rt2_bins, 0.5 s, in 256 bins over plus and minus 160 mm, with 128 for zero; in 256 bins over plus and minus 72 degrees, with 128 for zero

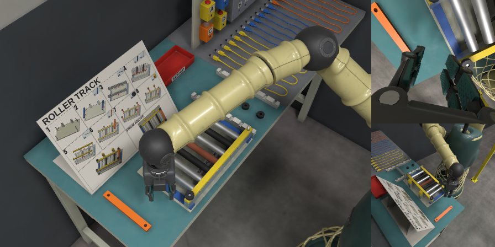R 718 246 123, 1 0 -100, -85 -53 -1, 42. Base. Camera 424 652 1151, 27 -51 -82, -88 -47 0

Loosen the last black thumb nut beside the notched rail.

0 79 96 114 128 128 73 160 128 128 128
